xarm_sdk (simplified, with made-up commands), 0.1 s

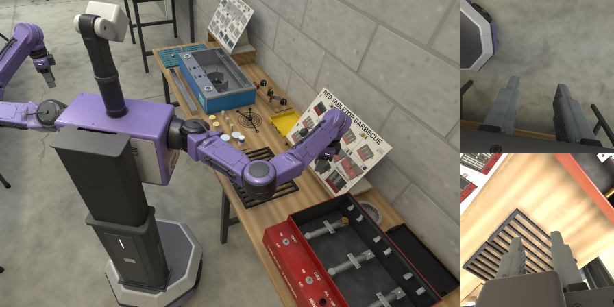R 146 -698 250, 0 -1 -100, -100 4 0, 32. L 340 460 316, 0 0 -100, 82 58 0, 40. Base. Camera -621 -441 1052, 68 7 -73, 16 -99 5
right.set_servo_cartesian([145.6, -698.4, 250.0, -179.9, -0.3, -92.5])
right.set_gripper_position(289)
left.set_servo_cartesian([339.8, 460.4, 316.3, 179.9, 0.3, 125.1])
left.set_gripper_position(362)
base.move(0.0, 0.0, 0.0)

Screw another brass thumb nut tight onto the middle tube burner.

right.set_servo_cartesian([177.7, -660.7, 263.9, -180.0, 0.2, -80.5])
left.set_servo_cartesian([340.0, 460.4, 316.1, 179.9, 0.3, 125.1])
